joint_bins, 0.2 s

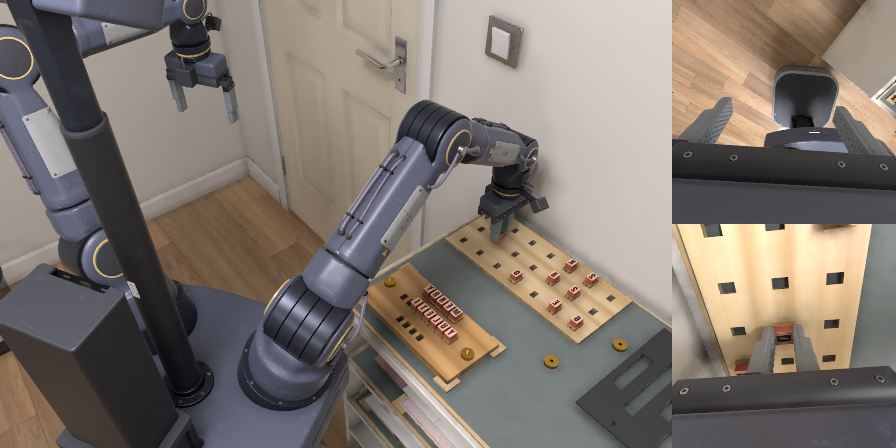R joints 7 52 -24 66 0 57 99, 572 -398 43, 0 0 -100, -87 50 0, 19. L joints -17 9 2 91 -19 87 21, 405 186 332, 0 0 -100, 0 -100 0, 110. Torso joints 503. Base. Camera -423 -508 984, 65 33 -68, 41 -91 -5

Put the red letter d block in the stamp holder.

124 114 131 137 121 133 132 0 128 128 128 128 128 128 128 255 127 128 128 128
